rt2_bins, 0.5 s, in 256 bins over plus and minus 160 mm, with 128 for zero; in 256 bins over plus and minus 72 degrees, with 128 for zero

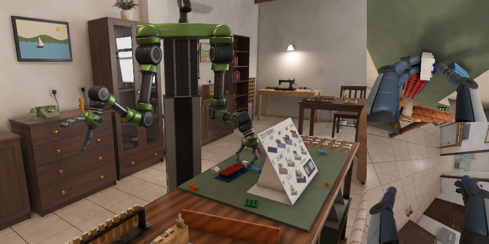R 467 -593 1055, 61 -60 -52, 36 -38 85, 126, tips 0 -75 146, 12 74 147, -12 74 147. L 434 238 842, 13 -26 -96, 60 79 -14, 32, tips 0 25 145, 12 -24 147, -12 -24 147. Base. Camera 1687 -310 1350, -96 17 -20, 18 98 -3

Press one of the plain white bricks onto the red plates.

0 128 128 128 128 128 128 0 128 128 128 128 128 128 128 128 128 128 128 128 128 128 128 222 128 122 127 128 135 128 128 137 128 128 128 128
